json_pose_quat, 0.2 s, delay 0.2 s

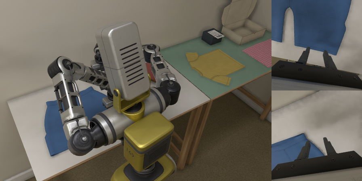R 564 -188 97, 9 -3 -100, -22 -97 1, 45. L 275 -79 82, 0 0 -100, -9 -100 0, 45. Base. Camera -497 449 1100, 56 -48 -67, -63 -78 4
{"right": {"position": [0.564, -0.188, 0.097], "rotation": [0.010, 0.993, -0.113, 0.045], "gripper": 0.045}, "left": {"position": [0.275, -0.079, 0.082], "rotation": [0.001, -0.999, 0.046, -0.001], "gripper": 0.045}, "base": [0.000, 0.000, 0.000]}

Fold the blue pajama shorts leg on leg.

{"right": {"position": [0.581, -0.134, 0.063], "rotation": [0.002, 0.997, -0.074, 0.015], "gripper": 0.040}, "left": {"position": [0.258, -0.137, 0.053], "rotation": [-0.001, -0.999, 0.054, 0.000], "gripper": 0.040}}
